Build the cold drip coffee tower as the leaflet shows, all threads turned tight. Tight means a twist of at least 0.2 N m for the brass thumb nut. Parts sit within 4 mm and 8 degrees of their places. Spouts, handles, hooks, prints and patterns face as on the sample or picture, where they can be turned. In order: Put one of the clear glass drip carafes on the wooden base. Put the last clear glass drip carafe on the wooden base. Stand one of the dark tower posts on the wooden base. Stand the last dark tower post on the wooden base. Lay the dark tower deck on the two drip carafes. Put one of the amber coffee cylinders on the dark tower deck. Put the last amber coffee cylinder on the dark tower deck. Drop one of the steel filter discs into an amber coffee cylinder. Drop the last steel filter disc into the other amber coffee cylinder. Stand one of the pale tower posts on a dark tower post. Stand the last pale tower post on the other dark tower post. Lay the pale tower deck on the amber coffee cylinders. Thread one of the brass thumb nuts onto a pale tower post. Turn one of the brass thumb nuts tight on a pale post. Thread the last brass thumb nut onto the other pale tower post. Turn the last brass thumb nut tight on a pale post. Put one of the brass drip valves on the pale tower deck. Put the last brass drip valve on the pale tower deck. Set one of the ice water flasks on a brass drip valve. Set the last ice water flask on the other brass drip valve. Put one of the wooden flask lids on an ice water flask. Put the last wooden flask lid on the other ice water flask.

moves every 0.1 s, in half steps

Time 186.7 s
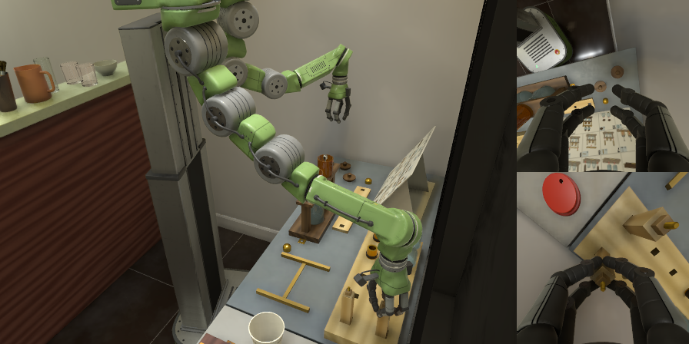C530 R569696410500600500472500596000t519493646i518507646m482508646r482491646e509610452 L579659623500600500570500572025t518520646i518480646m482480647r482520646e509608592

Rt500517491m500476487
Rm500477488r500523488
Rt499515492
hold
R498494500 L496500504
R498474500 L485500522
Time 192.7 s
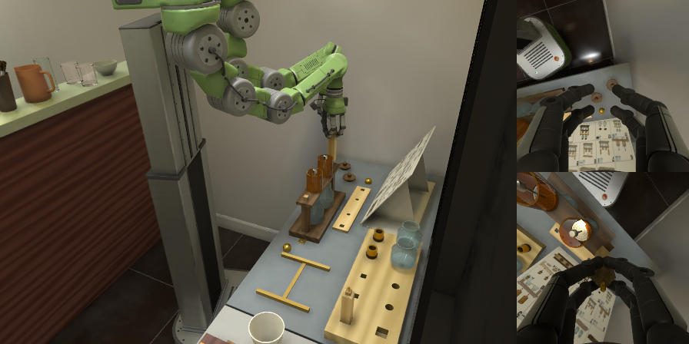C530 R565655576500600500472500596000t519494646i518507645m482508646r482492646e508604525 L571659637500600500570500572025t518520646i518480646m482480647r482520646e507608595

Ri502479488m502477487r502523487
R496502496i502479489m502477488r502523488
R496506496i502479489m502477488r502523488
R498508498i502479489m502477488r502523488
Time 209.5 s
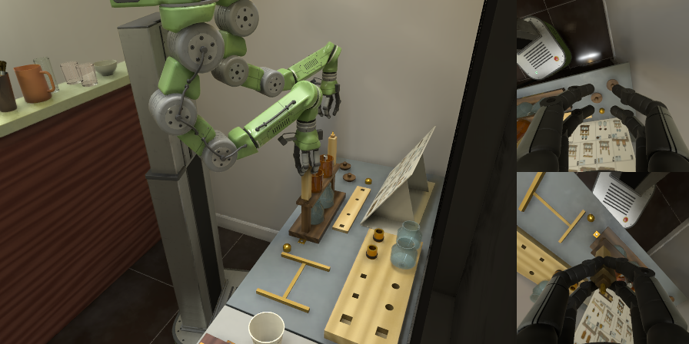C530 R534658518501600500471500596000t519495645i518507645m482508645r482492646e467619486 L571659637500600500570500572025t518520646i518480646m482480647r482520646e507608596

R494524494t500514492
R494528496
hold
R494524494
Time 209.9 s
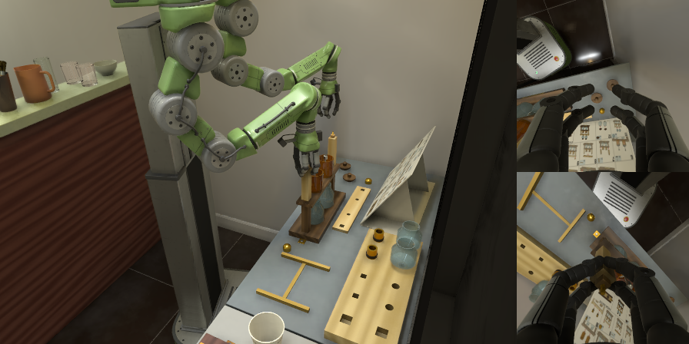C530 R533660518501600500471500596000t520496645i518507645m482507645r482492645e467620486 L571659637500600500570500572025t518520646i518480646m482480647r482520646e507608596

hold
hold
R492524490t498517491i500474485m500474486r500527485
R492528488t498526483i500462473m500463473r500539472
R490530488t498527481i500460470m500461471r500540470
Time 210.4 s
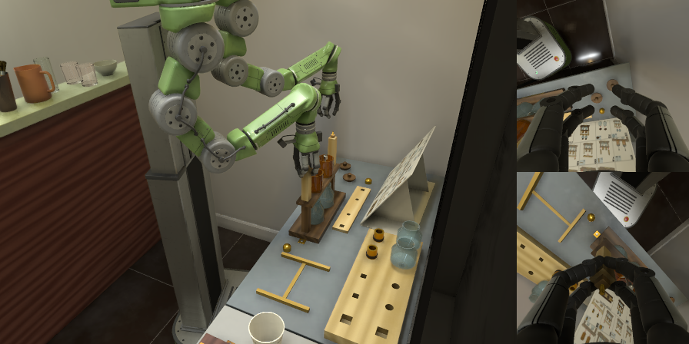C530 R533660518502600500471500596000t520496645i518507645m482507645r482492645e466621486 L571659637500600500570500572025t518520646i518480646m482480647r482520646e507608596

R490530490r500541469
Rt498527481
hold
R494524490
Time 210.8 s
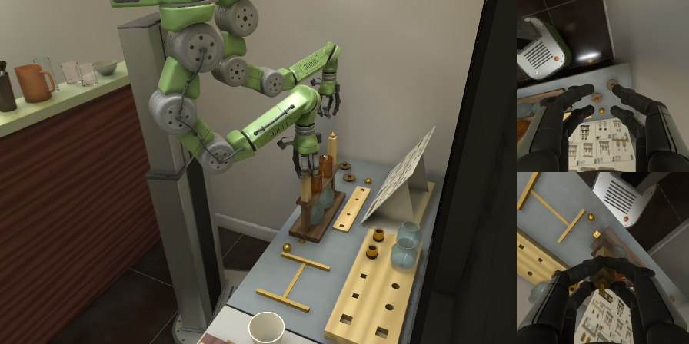C530 R533661518502600501471500596000t520496644i518507645m482507644r482492645e465621485 L571659637500600500570500572025t518520646i518480646m482480647r482520646e507608596

hold
hold
R492526492
R494528492
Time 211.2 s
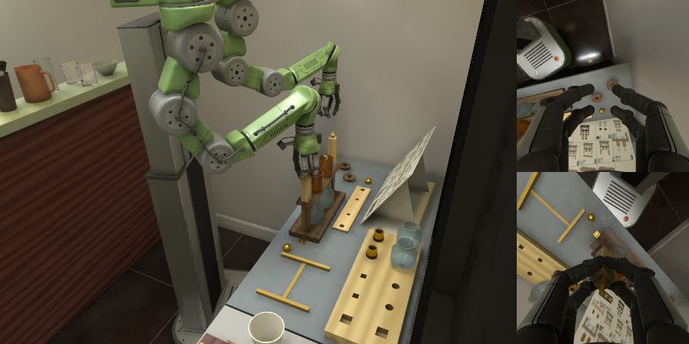C530 R533661517502600501471499596000t520496644i518507645m482507644r482492645e465621485 L571659637500600500570500572025t518520646i518480646m482480647r482520646e507608596

R494530492
R494530492
hold
hold
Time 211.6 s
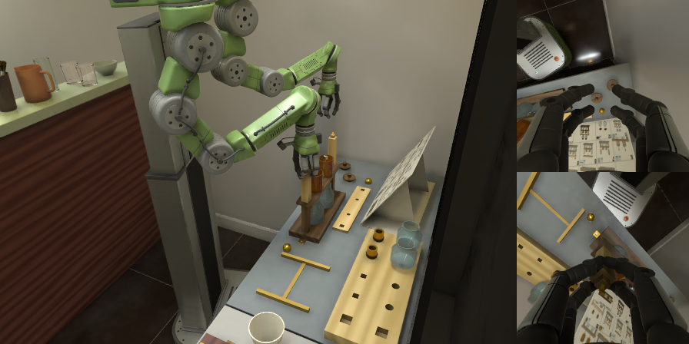C530 R533661518502600501471499596000t520497644i518507645m482507644r482492645e466621485 L570659637500600500570500572025t518520646i518480646m482480647r482520646e507608596

R496516496494502504500
R498502502492502504500
R500500502494500502500
hold
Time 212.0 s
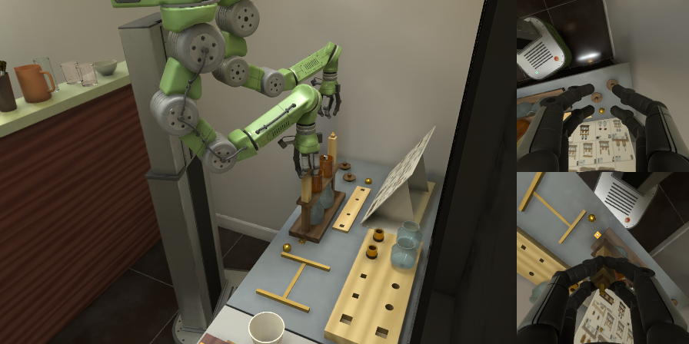C530 R534661518501600498471502596000t520497644i518507645m482507645r482492645e467621486 L571659637500600500570500572025t518520646i518480646m482480647r482520646e507608596

hold
hold
Rt499514492i500477487m500478488r500523487
Rt500501500i500499500m500499500r500501500
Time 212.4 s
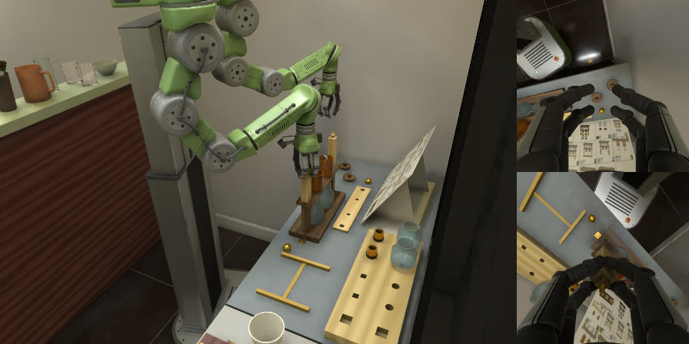C530 R533661518501600498471502596000t520496645i518507645m482507645r482492645e467621486 L571659637500600500570500572025t518520646i518480646m482480647r482520646e507608596

Rt500499500i500501500m500501500r500499500
Rt500499500i500502500m500502500r500499500
Rt499499499i500501500m500502500r500499500
Rt499498500i500502500m500502500r500498500
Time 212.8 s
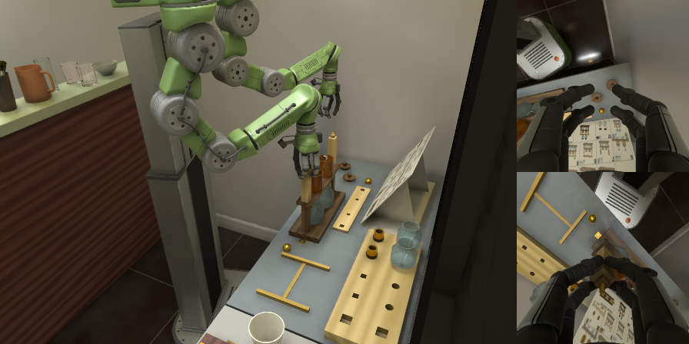C530 R533661518501600498471502596000t520494645i518510646m482510645r482489646e467620486 L571659637500600500570500572025t518520646i518480646m482480647r482520646e507608596

Rt499488500i500509500m500510500r500491500
Rt499485501i500512500m500513501r500489500
Rt499488501i500509500r500492500
Rt499496501i500503501m500503501r500497501
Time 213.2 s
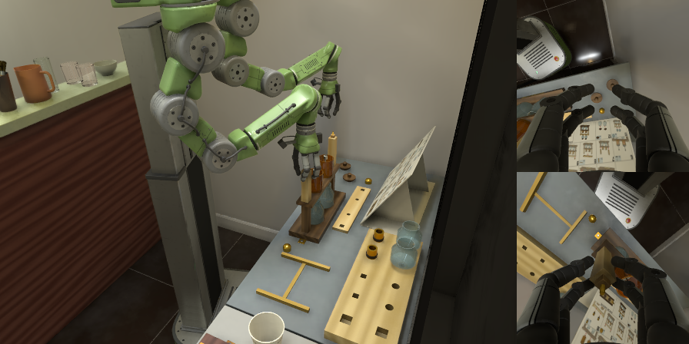C530 R533662518501600498471502596024t519480646i518520646m482520646r482480646e467621486 L571659637500600500570500572025t518520646i518480646m482480647r482520646e507608596

hold
hold
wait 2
R498476498 L493494480500506500500t500506500i500494500m500494500r500506500
R500452494 L487490456500512500500t500512500i500488500m500488500r500512500
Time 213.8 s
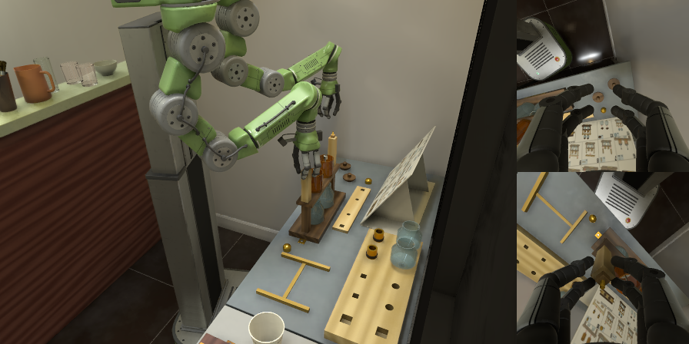C530 R533660518501600498471503596024t519480646i518520647m482520646r482480647e467620486 L571659635500600500571500571027t518522646i518479646m482479647r482521646e506608595

R505446476 L494486430500518500500t500516500i500483500m500484500r500517500
R511452456 L508482412500524500500t500514500i500485500m500486500r500515500
R520472432 L518480404500526500500t500508500
R526494415 L524480403498526500500m500495500
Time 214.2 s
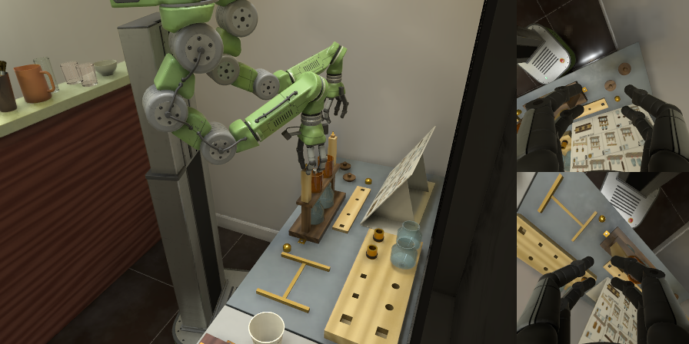C530 R537650507501600498471502596024t519480646i518520647m482520646r482480647e468613486 L573655615500600500583500556062t518539646i518461647m482462647r482539647e502607589

R528512405 L526480403498526500500
R525522401 L524480403498526500500
R519528396500500500500 L520482402498526500500
R515528394 L514480402498526500500
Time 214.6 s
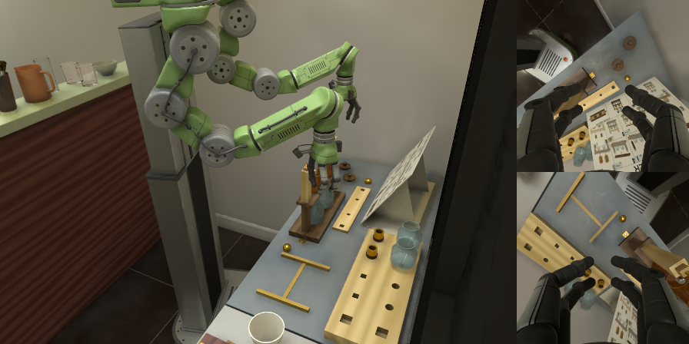C530 R542655485500600499471501596023t519480646i518520647m482520646r482480647e469615485 L578651594500600500592500539063t518539646i518460647m482461647r482539646e504606584

R509528394 L509480400498528500500
R505528394 L503482400500528500500
R499530394 L490484404500526500500
R495528394 L476486411498526500500
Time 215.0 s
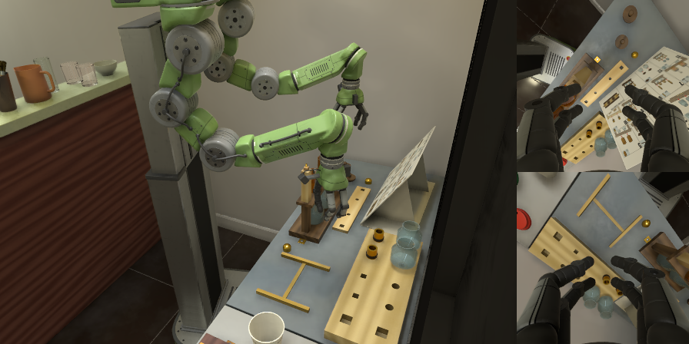C530 R543661462500600499471501596023t519480646i518520647m482520646r482480647e471617483 L578647573500600501598500519063t518539646i518460647m482461647r482539646e504604580

R491528394 L458488431498524500500
R485528396 L443492455498522500500
R479528397 L442494481498518500500
R473528399498500500500 L448496497498514500500
